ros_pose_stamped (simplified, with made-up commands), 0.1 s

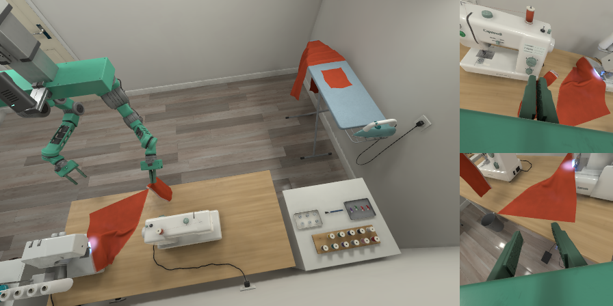R 340 -138 199, 63 53 -57, 64 -77 0, 55. L 499 397 322, 86 -7 -51, -8 -100 1, 5. Base. Camera 938 821 1377, -47 4 -88, 15 99 -4
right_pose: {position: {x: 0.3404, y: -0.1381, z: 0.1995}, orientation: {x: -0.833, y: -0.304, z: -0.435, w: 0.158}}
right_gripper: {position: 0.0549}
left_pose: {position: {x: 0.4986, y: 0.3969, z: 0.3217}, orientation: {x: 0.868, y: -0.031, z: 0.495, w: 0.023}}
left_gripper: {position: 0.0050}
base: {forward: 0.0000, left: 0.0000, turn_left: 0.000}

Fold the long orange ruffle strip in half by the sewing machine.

left_pose: {position: {x: 0.5004, y: 0.4197, z: 0.3127}, orientation: {x: 0.868, y: -0.031, z: 0.495, w: 0.023}}
left_gripper: {position: 0.0040}
base: {forward: 0.0001, left: 0.0001, turn_left: 0.000}
